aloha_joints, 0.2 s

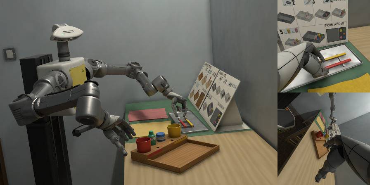R joints 17 85 0 73 132 -90 -109, 531 -619 966, 45 18 -87, -9 98 15, 104, tips 9 -10 133, 25 112 135, 6 113 135, -11 113 131. L joints 48 69 -68 122 35 -52 110, 630 217 838, 6 -50 -86, -94 -31 12, 13, tips 15 -30 134, 16 -71 135, 7 -47 81, -11 -43 71. Torso joints 647. Base. Camera 900 -1833 1416, -23 95 -20, 97 22 -10
[0.841, 1.205, -1.185, 2.124, 0.605, -0.899, 1.918, 0.13, 0.015, -0.030, 0.134, 0.016, -0.071, 0.135, 0.007, -0.047, 0.081, -0.011, -0.043, 0.071, 0.291, 1.479, -0.007, 1.266, 2.312, -1.575, -1.902, 1.00, 0.009, -0.010, 0.133, 0.025, 0.112, 0.135, 0.006, 0.113, 0.135, -0.011, 0.113, 0.131, 0.647, 0.000, 0.000, 0.000]

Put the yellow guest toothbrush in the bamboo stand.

[0.852, 1.185, -1.178, 2.093, 0.622, -0.883, 1.909, 0.13, 0.015, -0.030, 0.134, 0.016, -0.072, 0.135, 0.007, -0.047, 0.080, -0.011, -0.043, 0.071, 0.293, 1.479, -0.008, 1.264, 2.311, -1.576, -1.902, 1.00, 0.009, -0.010, 0.133, 0.025, 0.112, 0.135, 0.007, 0.113, 0.135, -0.011, 0.113, 0.131, 0.647, 0.000, 0.000, 0.000]
